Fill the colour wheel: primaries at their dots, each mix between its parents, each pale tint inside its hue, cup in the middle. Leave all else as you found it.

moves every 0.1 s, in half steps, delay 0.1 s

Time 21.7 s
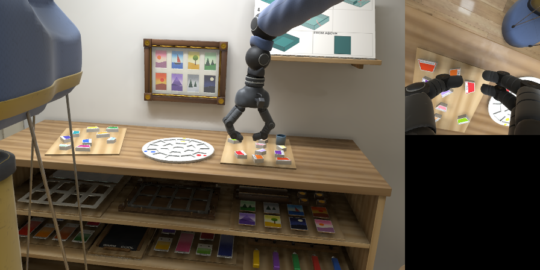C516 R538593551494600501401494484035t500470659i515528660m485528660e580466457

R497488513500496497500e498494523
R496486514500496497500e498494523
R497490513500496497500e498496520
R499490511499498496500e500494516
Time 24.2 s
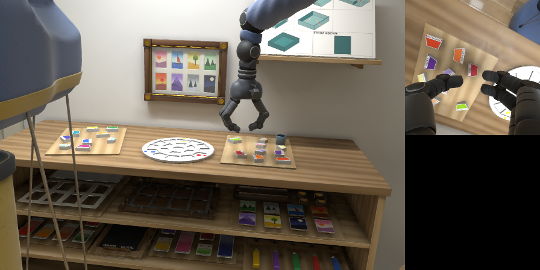C516 R536594566500600500403500477035t500470659i515528660m485528660e577463477

R497586503
R499556498
R497524497
R497506497
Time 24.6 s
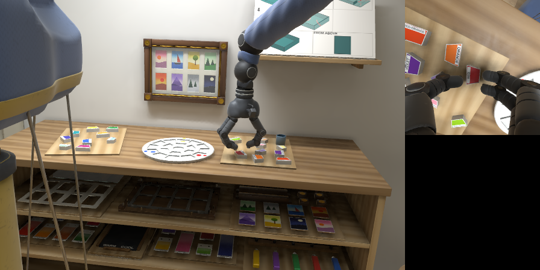C516 R536607567500600500403500477035t500470659i515528660m485528660e576468482

hold
hold
hold
R496504498
R496510498e498500510
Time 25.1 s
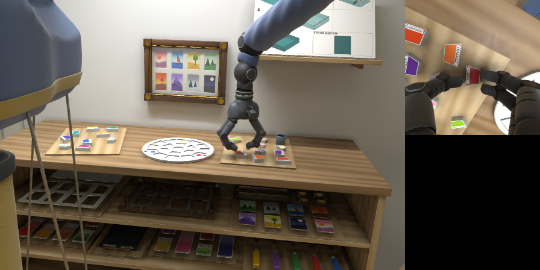C516 R536608567500600500403500477035t500470659i515528660m485528660e576468481

R496516498
R499514498t500504500i500496500m500496500
R497510497t500505500i500495500m500495500
Ri500495500m500495500
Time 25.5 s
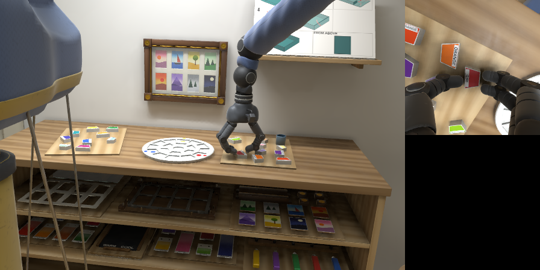C516 R536611567500600500403500477032t500472659i515526660m485526660e576468483

Rt500503500i500495500m500495500
Rt500503500i500495500m500495500
Rt500499500i500499500m500499500
Rt500501498i500499499m500499499
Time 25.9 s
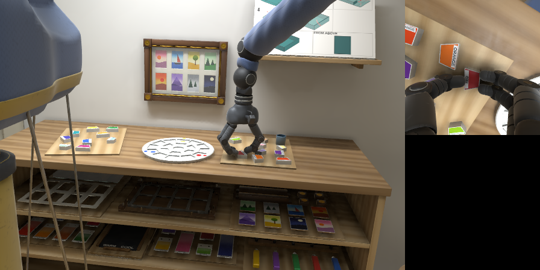C516 R535611567500600500403500477024t500475660i515522660m485522661e576468483

Rt500502497i500499498m500498498
R499494498t500504498i500497499m500497499
R497488500
R494478499500502500500t500505498i500496499m500496499
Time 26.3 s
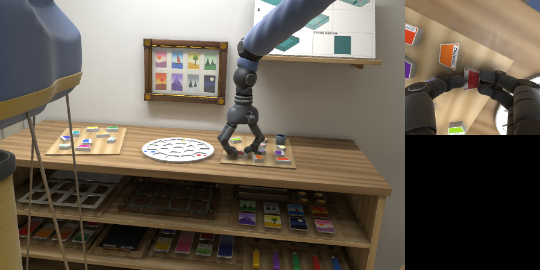C516 R536611567500600500403500477025t500475658i515521660m485521660e576468483

R484470500500508500500
R455470498500530500500t500506498i500495498m500495498
R425476497500552500500
R402488498500566500500t500507497i500494498m500494498
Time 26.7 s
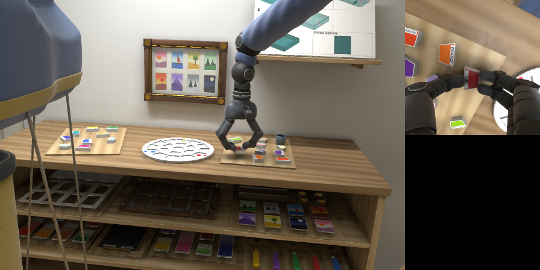C516 R530606567500600500400500491024t500475659i515521660m485521660e575468484

R393494500500572500500e482512556
R393498500498574501500
R401498499498570501500
R414500496498560501500
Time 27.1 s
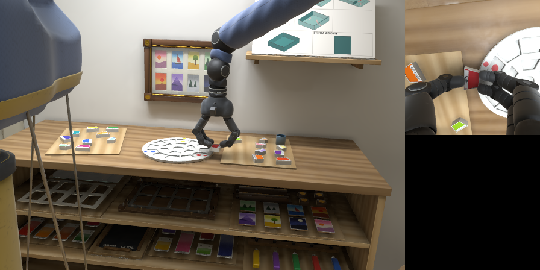C516 R509606567501600500409501541024t500475659i515521660m485521661e571471496

R448500496500536500500
R476500499501516502500
hold
hold
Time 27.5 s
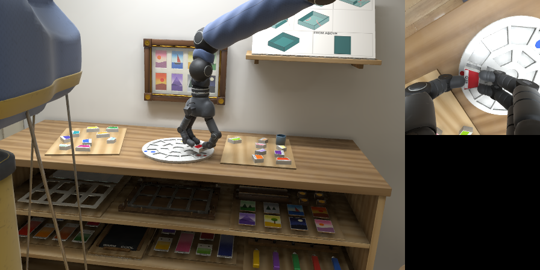C516 R499606567501600500421500561024t500475659i515521660m485521661e570473500

R499498498
hold
hold
R494504499
R493510498501502502500
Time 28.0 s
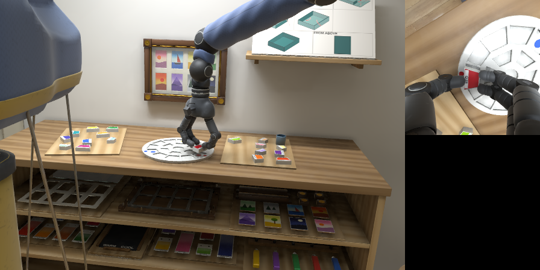C516 R499607567500600500421500561024t500475659i515521660m485521661e570473500

R494514499
R497512497
R497510497
R499506498t500505498i500496499m500496498
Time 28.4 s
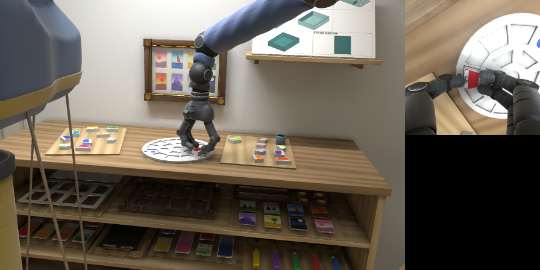C516 R499610567499600500421499562024t500475659i515521660m485521661e569475500

R497502500t500502499i500499499m500498499
Rt500499500i500501500m500501500
Rt500498500i500502500m500502500
Rt500496500i500504500m500504500
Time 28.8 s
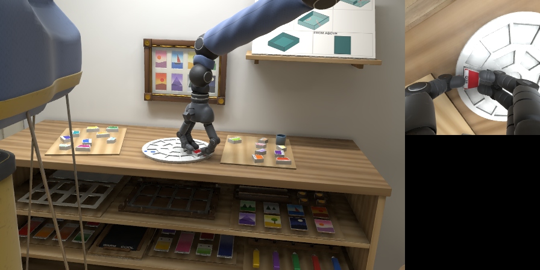C516 R499611567499600500421499562025t500474659i515521660m485521661e569475500

R499498498t500497500i500505500m500505500
Rt500499500
hold
hold
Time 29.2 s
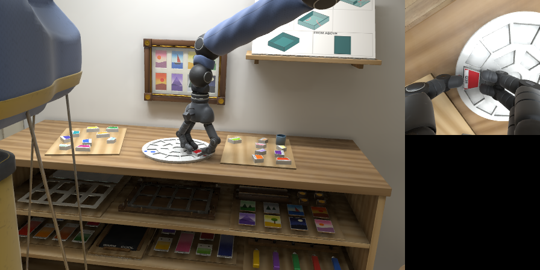C516 R499611567499600500421499562033t500472659i515527660m485526661e569475500

hold
R497492500t500499500i500502500m500502500
R497486500
R494476499e501484502
R487468503502502499500e499484506
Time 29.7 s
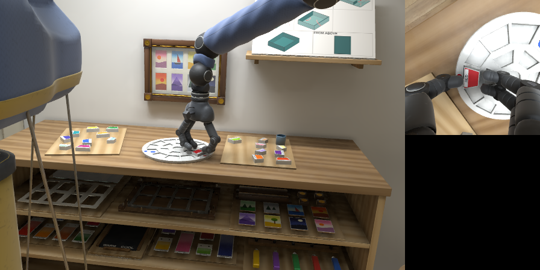C516 R499609567499600501421499562035t500471659i515528660m485528661e570474500

R462466520500506500500
R435474538499510498500m500500499
R405484557499514498500
R384492570499516498500e434516619
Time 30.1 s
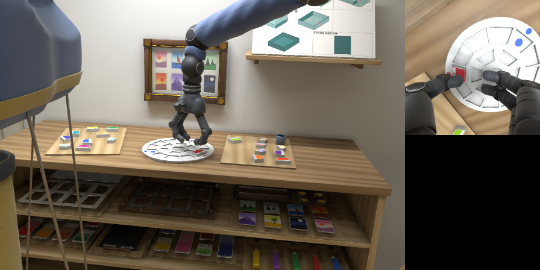C516 R487604574500600501426500567035t500470659i515528660m485528660e564474512

R372496577500518500500e421514627
R370496578500518500500
R372496574500518500500
R372496574501520502500
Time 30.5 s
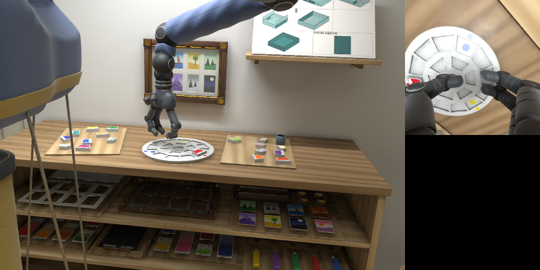C516 R461604590500600500435501576036t500470659i515528660m485528660e546478538

R370496575501520502500e402516598
R370496578500518500500
R370496578500518500500
R373498576500518500500
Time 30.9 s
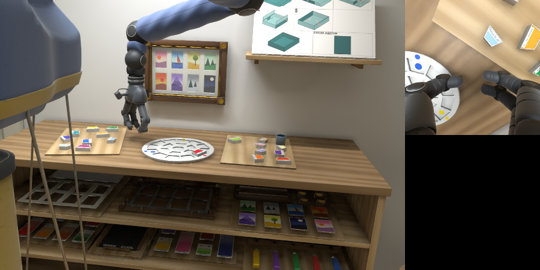C516 R434604607500600499446501584036t500470659i515528660m485528660e523481559

R373496576503518500500e382516574
R375496574503518500500e380510568
R374498573503518500500e374486567
R381502569503518500500e373482560
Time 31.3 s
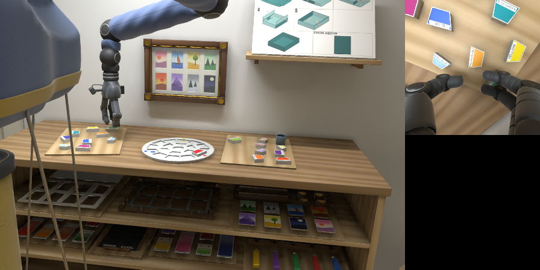C516 R408604623500600499458501591036t500470659i515528660m485528660e497482574

R396502562503516500500e383496547
R418508549500512500500e409512528
R450512528501508502500
R477512513
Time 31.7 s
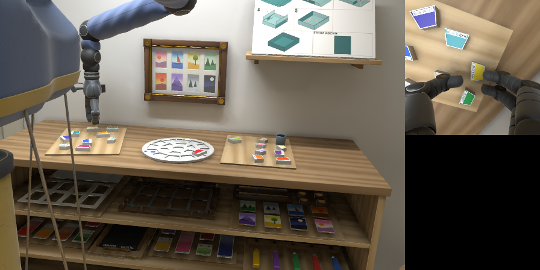C516 R390606633500600499467501594036t500470659i515528660m485528660e477482581

R496508501
R499502498
R499500498
hold
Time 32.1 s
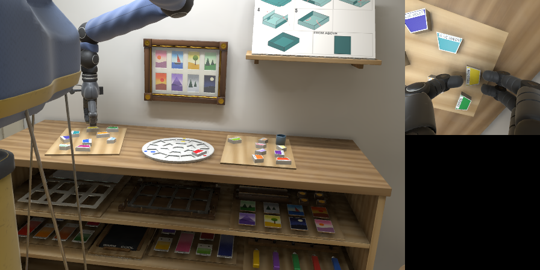C516 R390607634500600499467500594036t500470659i515528660m485528660e477483581

hold
hold
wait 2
R497504500
R497512500
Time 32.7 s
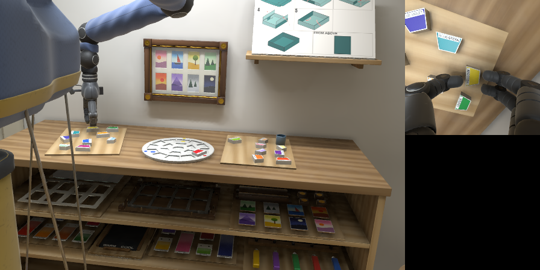C516 R390608634500600500467500594036t500470659i515528660m485528660e477484581

R499518498
R499516498t500504499i500495499m500496500
R499510498t500505499m500495500
R497504497t500505500i500495500
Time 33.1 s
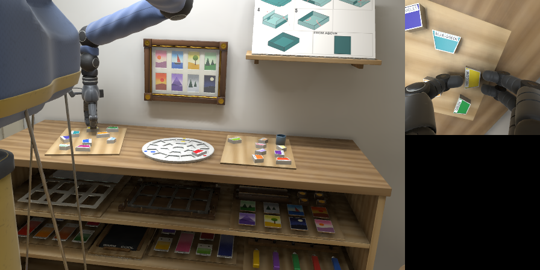C516 R390611634500600500467500594032t500472659i515526660m485526660e476486581

Ri500495500m500495500
Rt500502500i500495500m500495500
Rt500499500i500499500
Rt500501498i500499499m500499499
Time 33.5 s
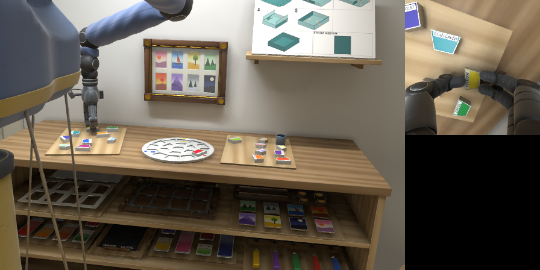C516 R390612634500600500467500594025t500475659i515522660m485522660e476486581

Rt500504497i500497498m500498498
Rt500506497i500496498m500497498
R499496498
R499490498t500507497i500494498m500495498
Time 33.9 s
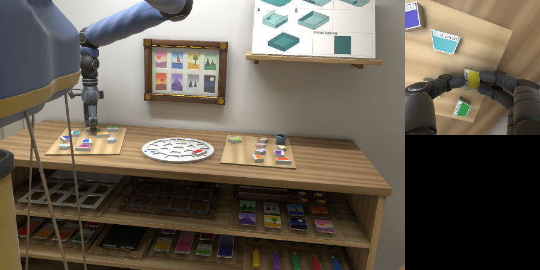C516 R390612634500600500467500594025t500475658i515522660m485522660e476486581

R499480498
R503468497500496500500
R519462492500482500500
R546466483499462498500e543460493
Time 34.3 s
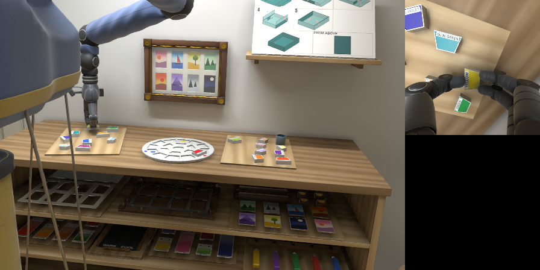C516 R391607634500600500465500593024t500475659i515522660m485522660e479483581

R575476475500438497500e565456485
R600488467502418499500e586454476
R616494462500406500500
R619496459499402498500
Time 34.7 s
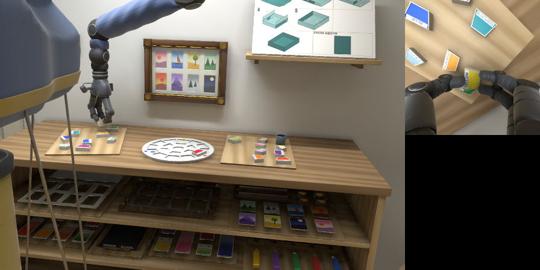C516 R408604629500600501425500566024t500475659i515522660m485522660e496473576

R616498459499402498500e589458460
R613498461499406498500e579458461
R610496464499408498500e577460458
R609496465499410498500
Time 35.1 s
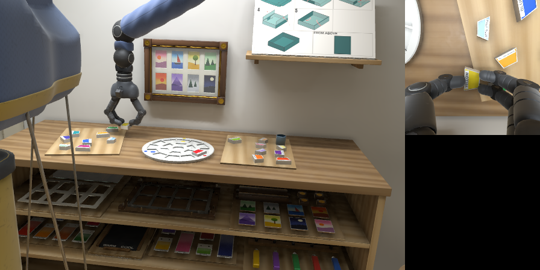C516 R433604621500600501400500503024t500475659i515522660m485522660e514463567

R606500462499412498500
R606496465499412498500e566460454
R606496465499412498500e558456455
R604498463499412498500e560458450
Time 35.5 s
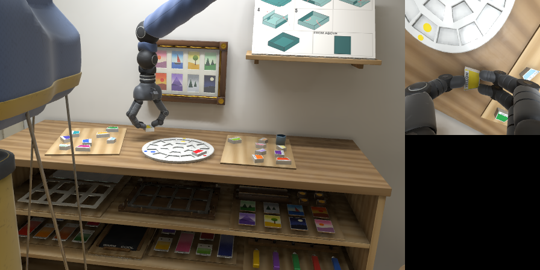C516 R455604613500600500418500443024t500475659i515522660m485522660e528455557

R604498463502412499500e556470449
R599500466502416499500e560486443
R587504470499428498500e566524435
R566506479499446498500e557546443
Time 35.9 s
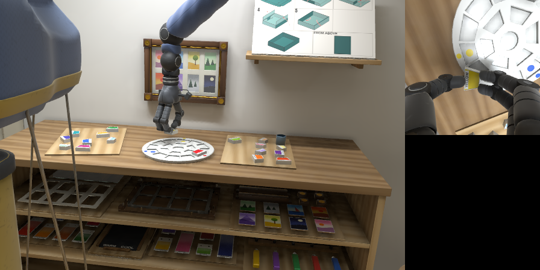C516 R477604606500600501466500406024t500475659i515522660m485522660e542452545

R538510487499468498500
R513504494502486499500e516530482
R499504496
R497500497
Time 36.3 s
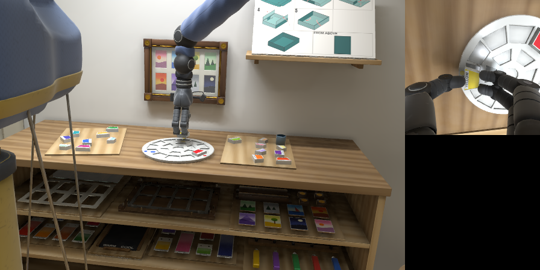C516 R484606604500600500486500401024t500475659i515522660m485522660e547458539

hold
R497498500
Re505518493
hold
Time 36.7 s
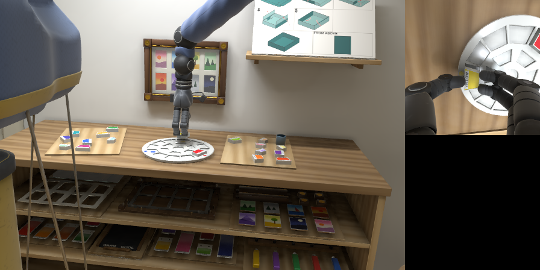C516 R484607604500600500486500401024t500475659i515522660m485522660e547459539

hold
hold
R500504497496498498500
R503510497493498498500
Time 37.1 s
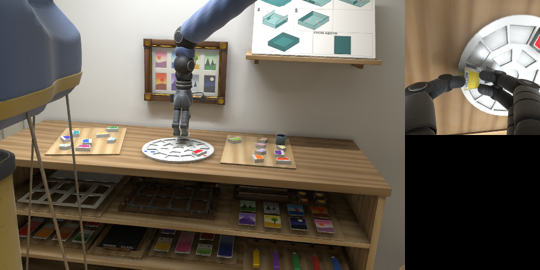C516 R484607604500600500486500401024t500475659i515522660m485522660e547460539

R502514499
R500512500497500500500
R499510498
R497506497t500505498i500496498m500496498
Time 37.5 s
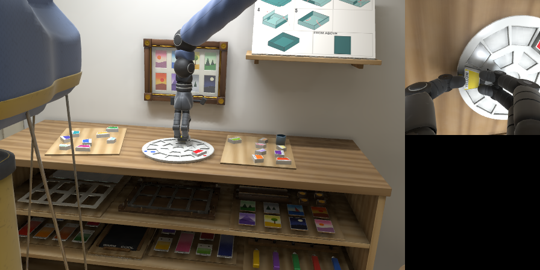C516 R485610604501600497487497401024t500475659i515522660m485522660e545462541

R497502497t500502499i500498499m500499499
Rt500499500i500501500m500501500
Rt500498500i500502500m500502500
Rt500496500i500504500m500504500
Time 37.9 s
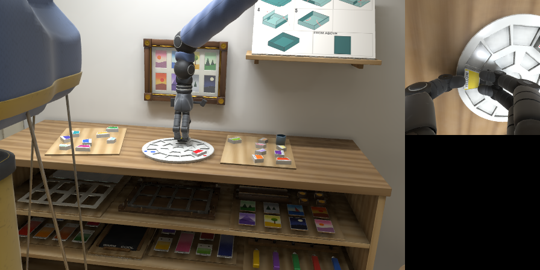C516 R485611604501600497487497401025t500475659i515522660m485522660e545462541

Rt500497500i500504500m500504500
hold
hold
hold
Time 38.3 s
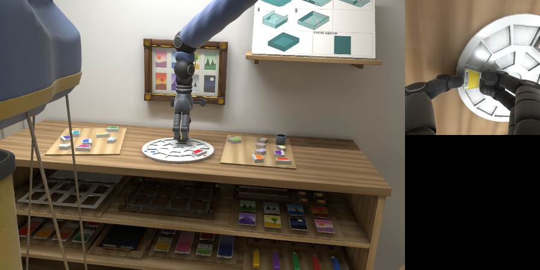C516 R485611604501600497487497401032t500472659i515526660m485526660e545462541

hold
R499494498t500499500i500502500m500502500
R497488497
R495474497500502500500
R486466496500504500500
R461466493502514499500
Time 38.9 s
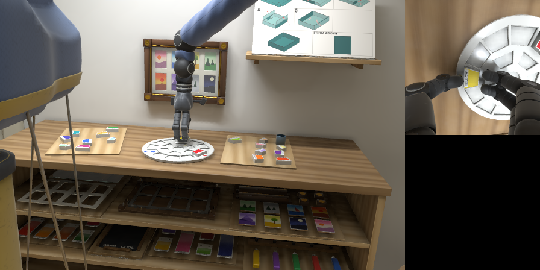C516 R484608604500600497486497401035t500471658i515528660m485528660e546461540

R431474489502524499500
R396484484502536499500e464510538
R375492481502546499500e449520552
R363496478502550499500e443522557
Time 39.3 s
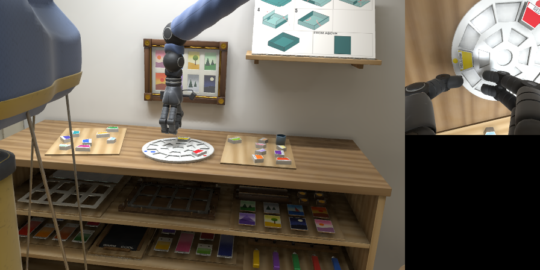C516 R468603601501600498466498406035t500471659i515528660m485528660e539461547

R363502475500550500500e436536558
R364492480501550502500e432532556
R362496477501552502500e423534558
R362502474501552502500e418538557
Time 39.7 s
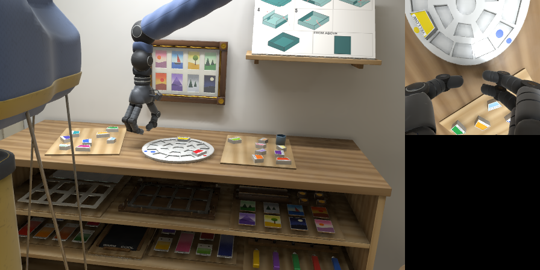C516 R441603597501600499435499424035t500471659i515528660m485528660e525468560

R362498477503550500500e412536557
R364500477500550500500e410536554
R369502479501548502500e407540548
R387506479501542502500e420536538
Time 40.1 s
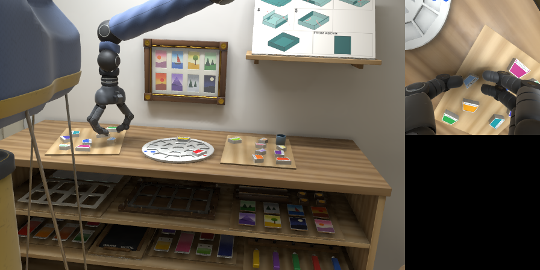C516 R412604593501600499412500453035t500471659i515528660m485528660e505475571

R411510483501532502500
R448512491500520500500
R478512495500510500500
R494506499
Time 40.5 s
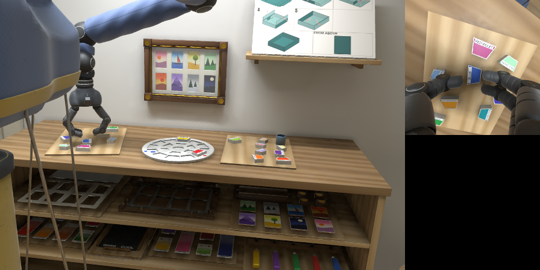C516 R397606590501600500404501471035t500471659i515528660m485528660e495480576

R497502497
R499500498
hold
hold
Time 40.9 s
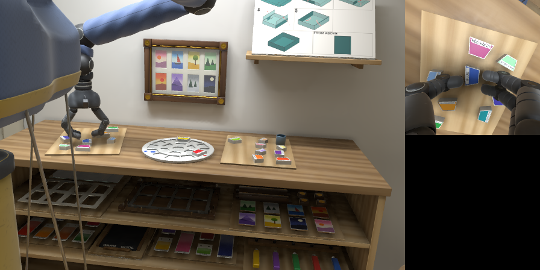C516 R397607590500600500404500472035t500471659i515528660m485528660e495481576

hold
R497506497
R497514497
R497518497
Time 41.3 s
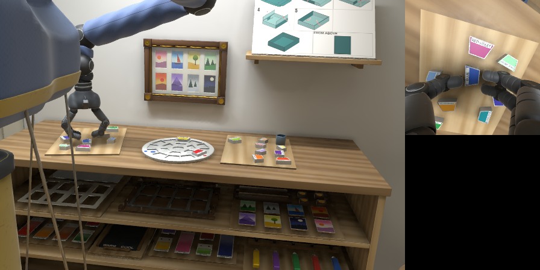C516 R396609590500600500404500472035t500471659i515528660m485528660e495482575

R499516498t500505500i500496500m500496500
R499510498t500506500i500495500m500495500
R499504498i500495500m500495500
Rt500503500i500495500m500495500
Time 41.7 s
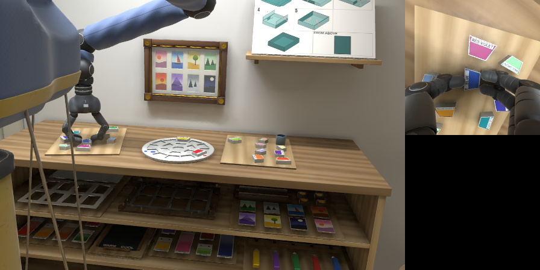C516 R397612590500600500404500472026t500476659i515524660m485524660e494484575

Rt500497500i500499500m500499500
Rt500500499i500498499m500499499
Rm500499499
Rt500503499i500497499m500497499
hold
R497496500
R499492498
